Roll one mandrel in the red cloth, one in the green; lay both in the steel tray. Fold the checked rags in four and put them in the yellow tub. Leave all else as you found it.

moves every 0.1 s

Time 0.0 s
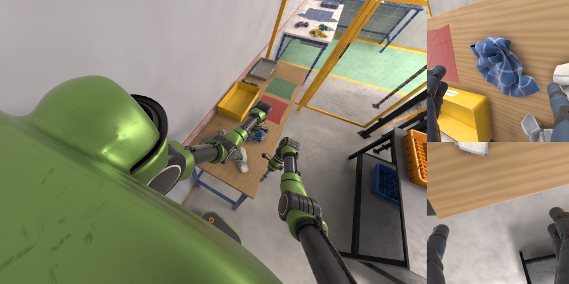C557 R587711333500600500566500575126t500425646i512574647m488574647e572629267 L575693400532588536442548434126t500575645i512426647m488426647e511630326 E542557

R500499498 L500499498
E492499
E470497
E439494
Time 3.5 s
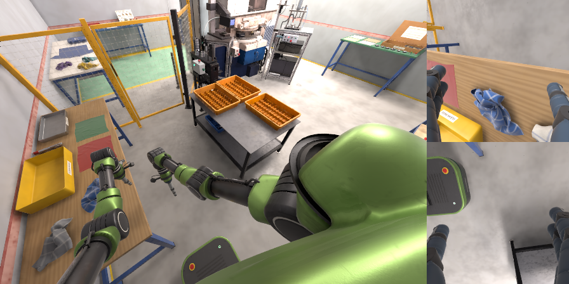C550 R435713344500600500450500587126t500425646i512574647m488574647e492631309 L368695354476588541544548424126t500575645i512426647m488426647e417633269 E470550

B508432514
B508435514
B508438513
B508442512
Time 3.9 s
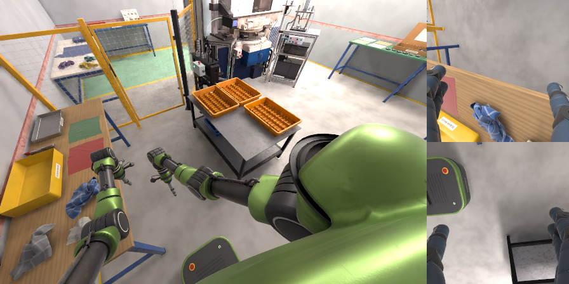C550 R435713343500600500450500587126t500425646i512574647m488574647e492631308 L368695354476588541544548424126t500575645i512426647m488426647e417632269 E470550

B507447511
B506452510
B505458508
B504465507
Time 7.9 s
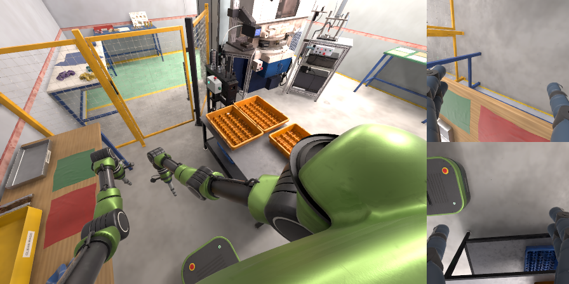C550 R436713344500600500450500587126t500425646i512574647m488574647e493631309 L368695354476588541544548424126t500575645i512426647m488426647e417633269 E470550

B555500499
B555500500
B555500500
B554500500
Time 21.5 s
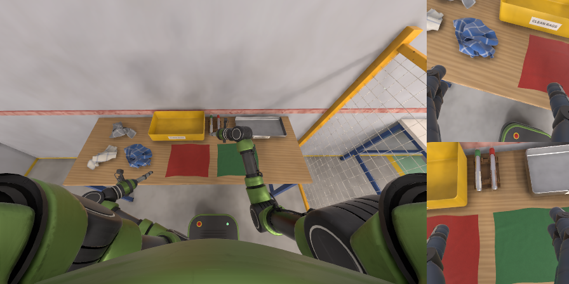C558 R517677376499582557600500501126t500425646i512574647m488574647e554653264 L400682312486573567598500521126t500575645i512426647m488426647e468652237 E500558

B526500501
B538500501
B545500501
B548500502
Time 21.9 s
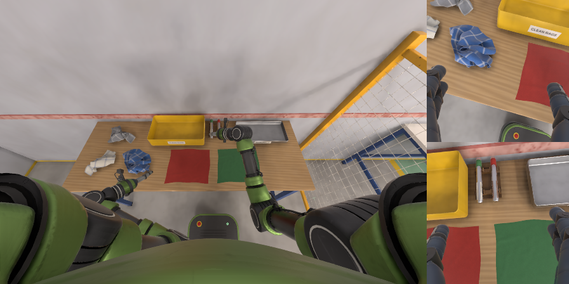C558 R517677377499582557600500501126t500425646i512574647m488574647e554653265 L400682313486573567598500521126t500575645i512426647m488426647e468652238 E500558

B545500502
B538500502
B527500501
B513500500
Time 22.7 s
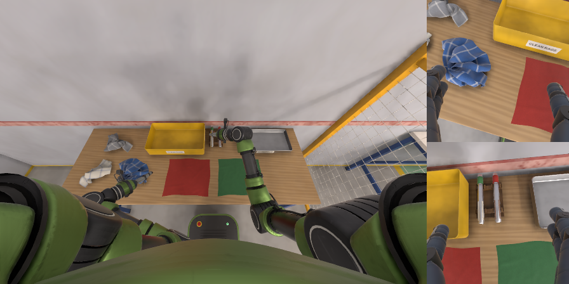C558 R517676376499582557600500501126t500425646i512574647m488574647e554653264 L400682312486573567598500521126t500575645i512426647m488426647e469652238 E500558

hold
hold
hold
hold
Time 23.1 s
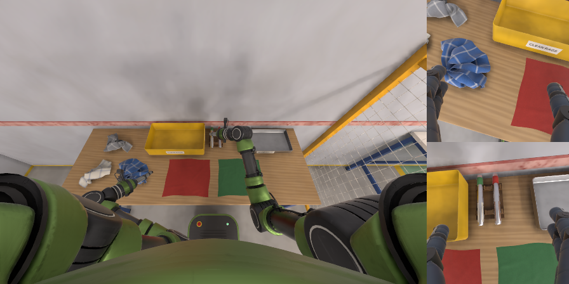C558 R517677376500582557600500501126t500425646i512574647m488574647e554653263 L400682312486573566598500521126t500575645i512426647m488426647e468652236 E500558

hold
hold
hold
hold
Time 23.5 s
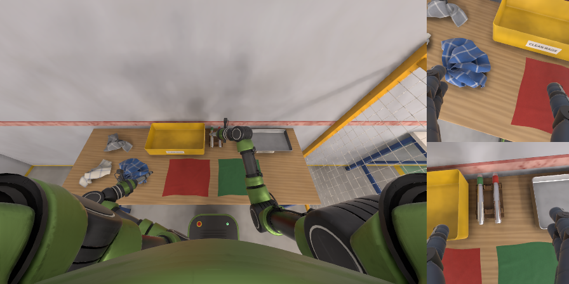C558 R517677376499582557600500501126t500425646i512574647m488574647e554653264 L400682312486573567598500521126t500575645i512426647m488426647e468652237 E500558

R500501500 L500501500
R500505499e500506500 L500505499e500506500
R500513498e500514500 L501513498e500514500
R501522498e500522500 L501522498e500522500
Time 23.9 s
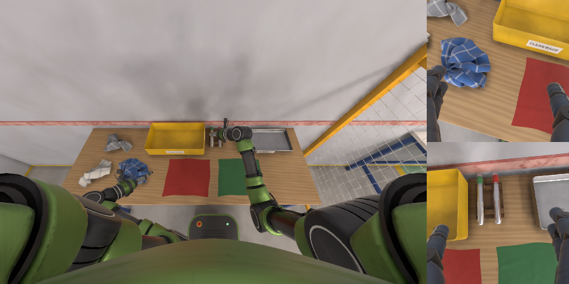C558 R516677376499582557600500501126t500425646i512574647m488574647e554653263 L400682312486573567598500521126t500575645i512426647m488426647e468652236 E500558

R501529498e500526499 L501529499e501525500
R501531499e500526499 L500531499e500526500
R500528499e500526500 L500528499e500526500
R500526499e500526500 L500525499e500526500
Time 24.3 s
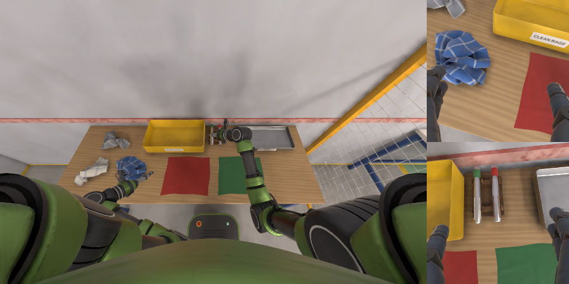C558 R517679376500582557600500501126t500425646i512574647m488574647e554653263 L400684312486573567598500521126t500575645i512426647m488426647e469652236 E500558

R500525499e500526501 L500524499e500526500
R501523499e500526501 L500523499e500526500
R501517499e500524502 L501517499e499525500
L501509499
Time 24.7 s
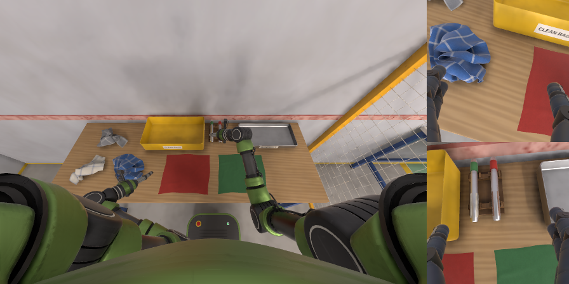C558 R517678376499582557600500501126t500425646i512574647m488574647e554654263 L400683312486573567598500521126t500575645i512426647m488426647e468653236 E500558

R500502499
hold
hold
hold
R500500501t500501500i500499500m500499500
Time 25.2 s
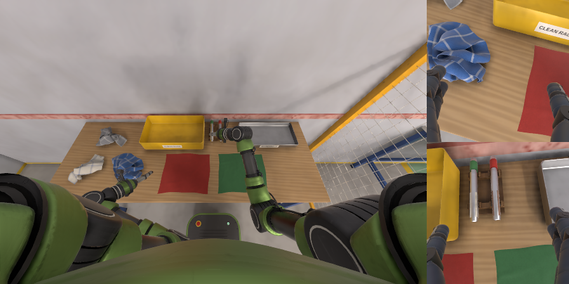C558 R517677376499582557600500501126t500425646i512574647m488574647e554653263 L400682312486573567598500521126t500575645i512426647m488426647e468652236 E500558

R500500503499500500500t500506502i500496501m500496501
R500501507498500500500t500504501i500497501m500497501
R500502509497500500500t500512504i500491503m500491503
R499502511497500500500t500502499i500498499m500498499
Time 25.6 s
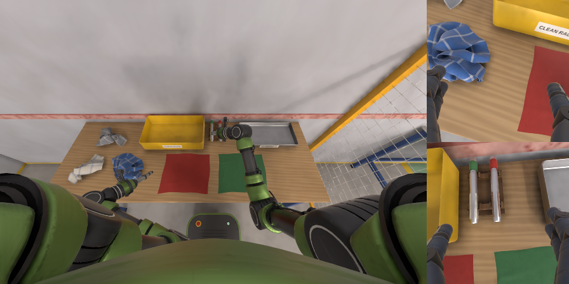C558 R516677378500583555600500501121t500431647i512570648m488570648e553653266 L400682312486573567598500521126t500575645i512426647m488426647e468652236 E500558

R499502512497500500500t500507502i500494502m500494502
R499503512497500500500t500496497i500503498m500503498
R499503512496500500500t500499498i500499499m500499499
R499504512496501500500i500500498m500500498
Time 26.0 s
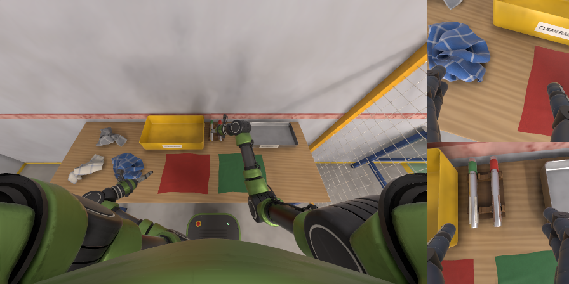C558 R516679383500585552600500501117t500433647i512567648m488567648e552651272 L400682312486573567598500521126t500575645i512426647m488426647e468652236 E500558

R499504512496501500500t500502499i500495499m500495499
R500505512497500500500t500504499i500497499m500497499
R500505512497500500500t500504500i500496500m500496500
R500505511497500500500t500505500i500496500m500496500
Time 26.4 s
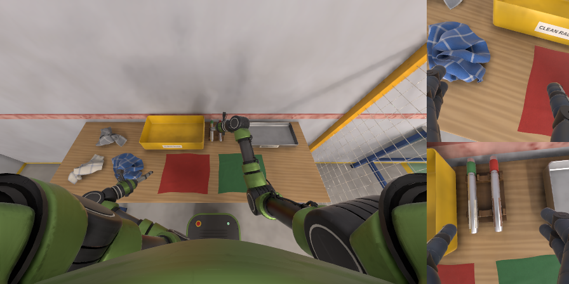C558 R516681387500588548600500501109t500437645i512562647m488562647e551649278 L400682312486573567598500521126t500575645i512426647m488426647e469652236 E500558

R500505511496500500500t500505500i500495500m500495500
R500505511496500500500t500505500
R500506511496500500500t500505500i500495500m500495500
R500506510497500500500t500505500i500495500m500495500
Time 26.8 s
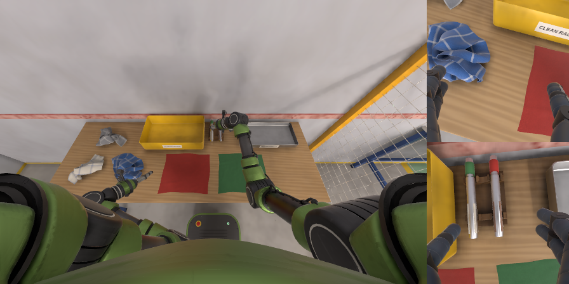C558 R515683391500590544600500501098t500442645i512557647m488557647e550647283 L400682312486573567598500521126t500575645i512426647m488426647e468652236 E500558

R500506510497500501500t500505500i500495500m500495500
R500506510497501501500t500505500i500495500m500495500
R500507509497501500500t500505500i500495500m500495500
R500507509496500500500t500505500i500495500m500495500
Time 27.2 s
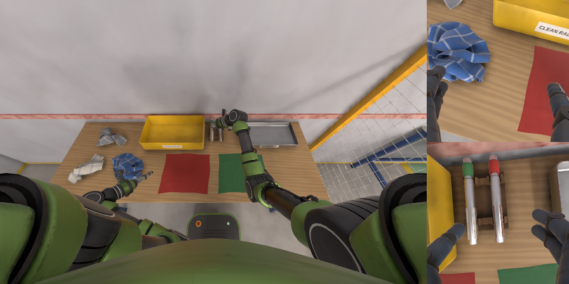C558 R515685395500592540600500500086t500448645i512551647m488551647e549644288 L400682312486573567598500521126t500575645i512426647m488426647e469652236 E500558

R500507509496500500500t500505500i500495500m500495500
R500508509496500500500t500505500i500495500m500495500
R500509508497500500500t500505500i500495500m500495500
R500509508497500500500t500505500i500495500m500495500
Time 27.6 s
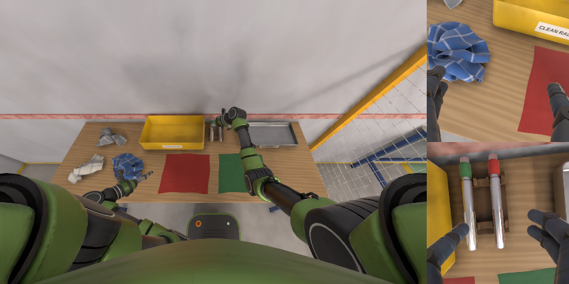C558 R515689398500593536600500500074t500454645i512546647m488546647e549642293 L400682312486573567598500521126t500575645i512426647m488426647e469652236 E500558

R501510508497500500500t500505500i500495500m500495500
R501510508496500500500t500505500i500495500m500495500
R501511508496500500500t500505500i500495500m500495500
R500511508496500500500t500505500i500495500m500495500
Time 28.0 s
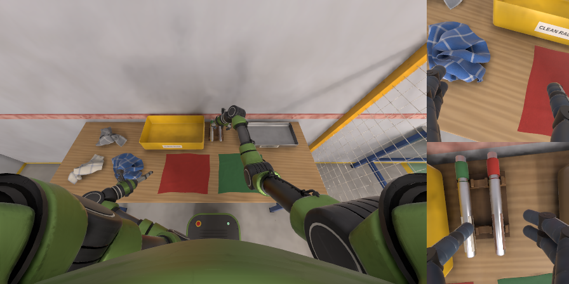C558 R515692401500595531600500500063t500460645i512540647m488540647e548638299 L400682312486573567598500521126t500575645i512426647m488426647e469652236 E500558

R500512507497500500500t500505500i500495500m500495500
R500511506497500500500t500505500i500495500m500495500
R501510504497500500500t500505500i500495500m500495500
R501507504t500505500i500495500m500495500
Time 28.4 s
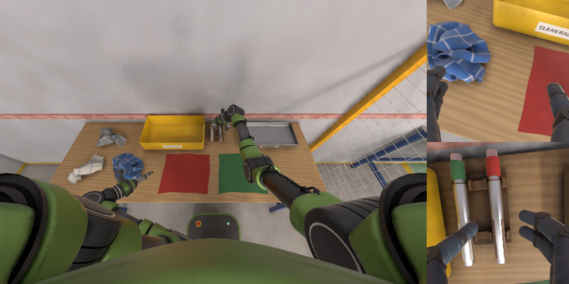C558 R515697404500596527600500500052t500466646i512534647m488534647e548634303 L400682312486573567598500521126t500575645i512426647m488426647e469652236 E500558

R501506503498500500500t500503500i500498500m500498500
Rt500512497i500491498m500491498
R500501500t500503500i500497500m500497500
Rt500509498i500492499m500492499
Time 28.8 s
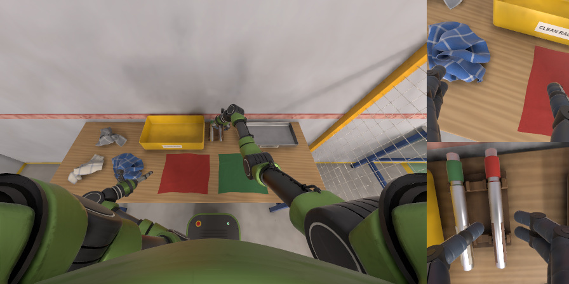C558 R515699405500597526600500500037t500474644i512528646m488528646e547633306 L400682312486573567598500521126t500575645i512426647m488426647e469652236 E500558

Rt500495501i500502501m500502501
Rt500495501
hold
R501500499
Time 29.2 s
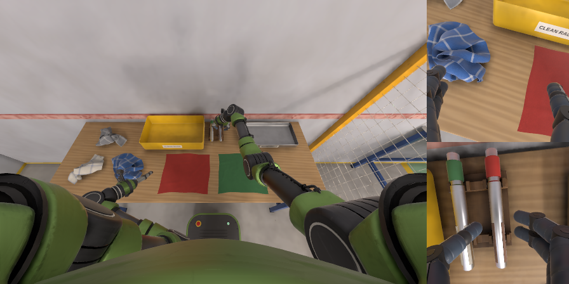C558 R515699405500597526600500500042t500470645i512529647m488529647e547633306 L400682312486573567598500521126t500575645i512426647m488426647e469652236 E500558

R501503500
R501507500
R500510501
R500513502
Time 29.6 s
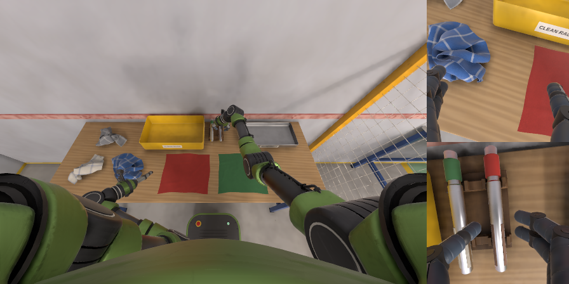C558 R515701405500597526600500500043t500469645i512530647m488530647e547632307 L400682312486573567598500521126t500575645i512426647m488426647e469652236 E500558

R500515503
R500516503
R501516502
R501513502
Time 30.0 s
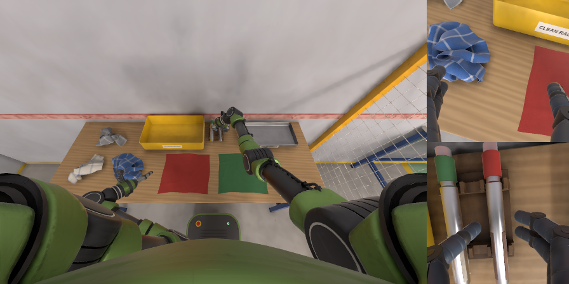C558 R515706406500597526600500500043t500469645i512530647m488530647e547629310 L400682312486573567598500521126t500575645i512426647m488426647e469652236 E500558

R501510500
R500506500
hold
hold
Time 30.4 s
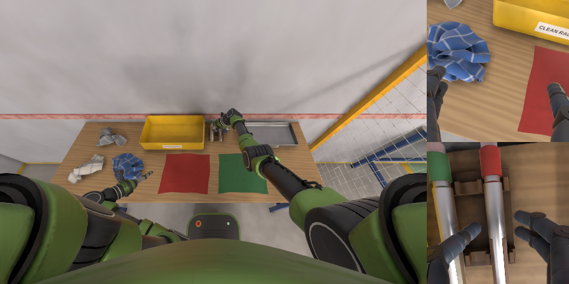C558 R515710407500597526600500500043t500469645i512530647m488530647e546627312 L400682312486573567598500521126t500575645i512426647m488426647e469652236 E500558

hold
Rt500505500i500495500m500495500
hold
Rt500505500i500495500m500495500
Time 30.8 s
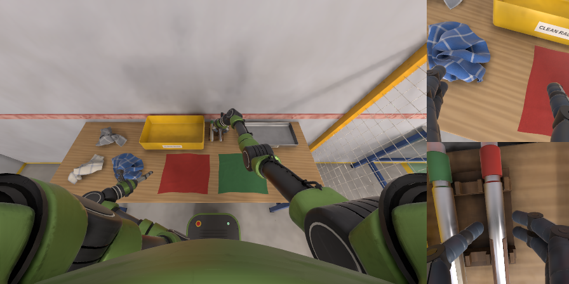C558 R515710407500597526600500500035t500473645i512526647m488526647e546627312 L400682312486573567598500521126t500575645i512426647m488426647e469652236 E500558

Rt500505500i500495500m500495500
Rt500505500i500495500m500495500
Rt500505500i500495500m500495500
Rt500505500i500495500m500495500
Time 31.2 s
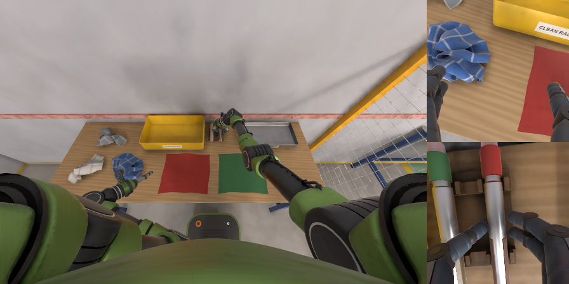C558 R515710407500597526600500500025t500478646i512520647m488520647e546627312 L400682312486573567598500521126t500575645i512426647m488426647e469652236 E500558

Rt500502500i500495500m500495500
Rt500499500i500495500m500495500
Rt500499500i500499500m500498500
Rt500513495i500492497m500492497
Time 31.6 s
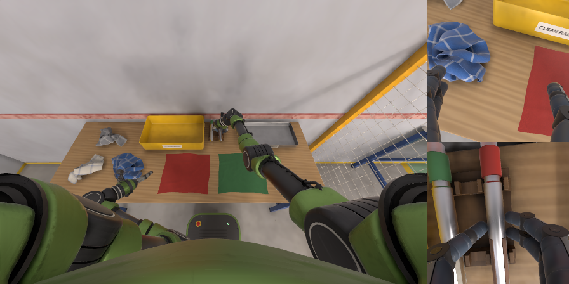C558 R515710407500597526600500500022t500478646i512518647m488517647e546627312 L400682312486573567598500521126t500575645i512426647m488426647e469652236 E500558

Rt500525489i500484493m500484493
Rt500532483i500477489m500477489
Rt500530484
Rt500529485
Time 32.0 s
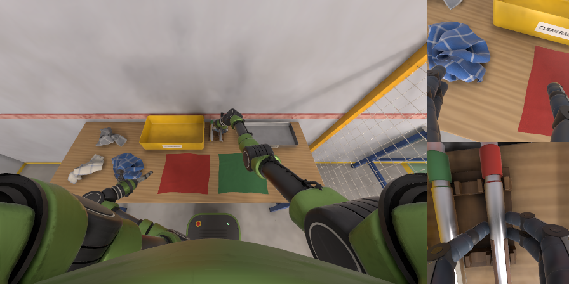C558 R515710407500597526600500500018t500482644i512517646m488516646e546627312 L400682312486573567598500521126t500575645i512426647m488426647e469652236 E500558

Ri500477490
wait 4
R501497499
R501496499
hold
hold
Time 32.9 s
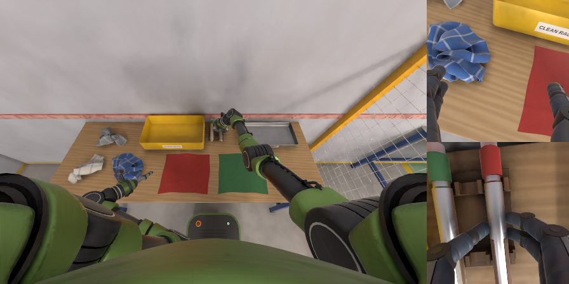C558 R515710407500597526600500500018t500482644i512517646m488516646e546627312 L400682312486573567598500521126t500575645i512426647m488426647e469652236 E500558

hold
R501495498
R501491498
R500487497
R500483497
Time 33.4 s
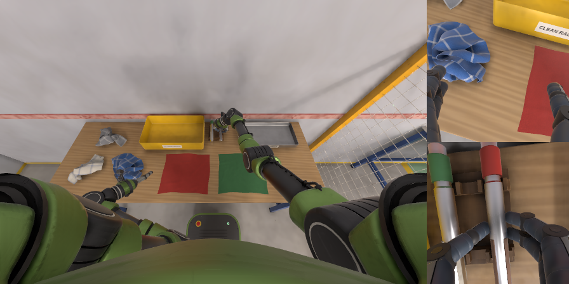C558 R515708407500597526600500500018t500482644i512517646m488516646e547628311 L400682312486573567598500521126t500575645i512426647m488426647e469652236 E500558

R500478496
R500476497t500528486i500476489m500477489
R501477497
R501480497
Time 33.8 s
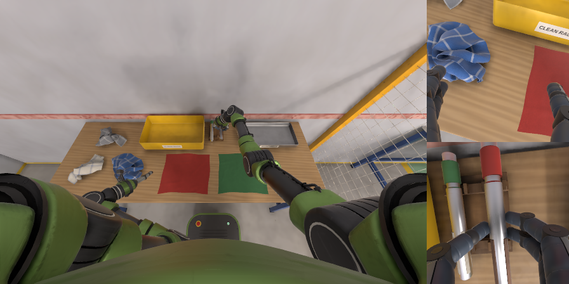C558 R515701406500597526600500500018t500482644i512517646m488516646e547631308 L400682312486573567598500521126t500575645i512426647m488426647e469652236 E500558

R500484497
R500487497
hold
hold
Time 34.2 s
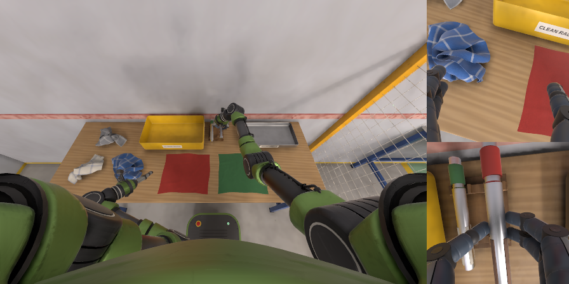C558 R515697405500597526600500500017t500482644i512517646m488516646e547632306 L400682312486573567598500521126t500575645i512426647m488426647e469652236 E500558

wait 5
R500498499
hold
hold
hold
R501495492501499500500
R500492483501497500500
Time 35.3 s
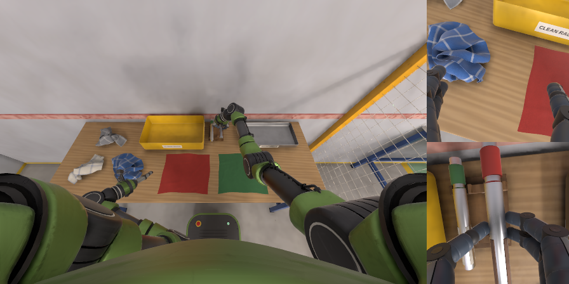C558 R515697405500597526600500501017t500482644i512517646m488516646e547632306 L400682312486573567598500521126t500575645i512426647m488426647e469652236 E500558

R500488471502495501500
R499486462502493501500 L500499498
R498484455502492500500t500527487
R497482452502491500500
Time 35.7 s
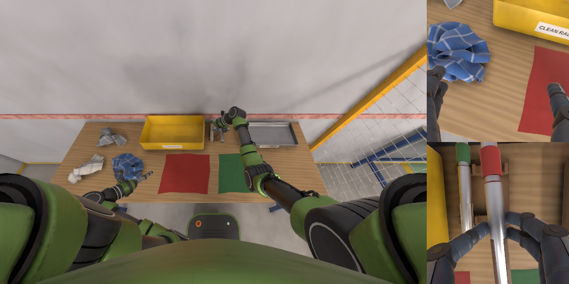C558 R515693394498596528600500508018t500482644i512517646m488516646e549641294 L400682312486573567598500521126t500575645i512426647m488426647e469652236 E500558

R496483451502490500500
R495485452502490501500
R494489455502490501500
R493491458503489500500
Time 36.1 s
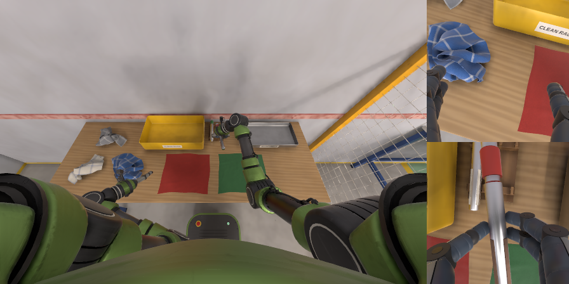C558 R513688378494595530598500519018t500482644i512517646m488516646e551648281 L400682312486573567598500521126t500575645i512426647m488426647e468652236 E500558

R493494463502488499500
R492497466502486499500
R490499469501485499500
R488500470501484498500
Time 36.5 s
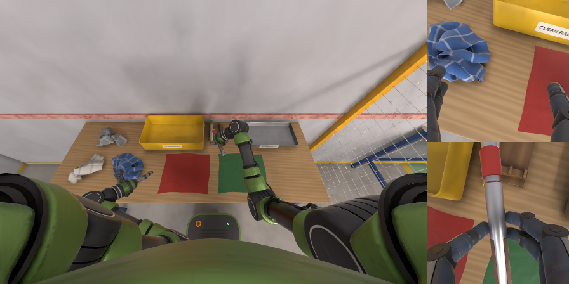C558 R510687366490594532594499534018t500482644i512517646m488516646e552651272 L400682312486573567598500521126t500575645i512426647m488426647e468652236 E500558

R486500472501483498500
R484500473501483498500
R482501474501483498500
R481502475501484498500
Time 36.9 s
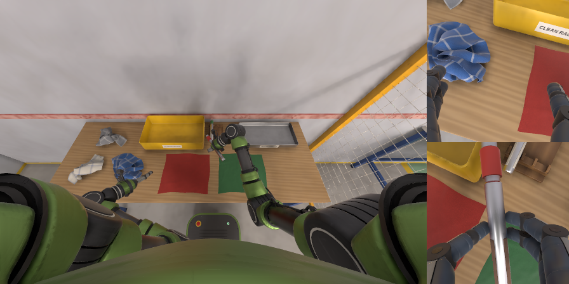C558 R505688357486594531585495552018t500482644i512517646m488516646e551652268 L400682312486573567598500521126t500575645i512426647m488426647e468652236 E500558

R480502477501484498500
R479502478501484499500
R478503478501483499500
R477504478501483498500
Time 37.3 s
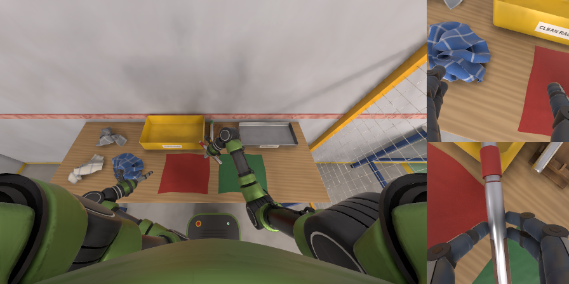C558 R497689350482594529573493568018t500482644i512517646m488516646e550652266 L400682312486573567598500521126t500575645i512426647m488426647e468652236 E500558

R476504478501483498500t500527488i500475488m500477489
R475504478501484498500
R475504478502484498500
R475504478502484498500
